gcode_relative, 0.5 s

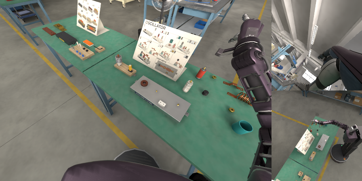R 684 -339 1199, 91 -18 -36, 36 -4 93, 60, tips 13 -11 103, 13 88 104, 5 37 63, -9 34 56, -18 33 50. Base. Head 11 54. Camera 124 11 1400, 58 11 -81, 19 -98 0

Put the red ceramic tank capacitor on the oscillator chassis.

G91 G1 X2.7 Y-22.3 Z-148.8 A54.6 B20.1 C-5.8 S60.2
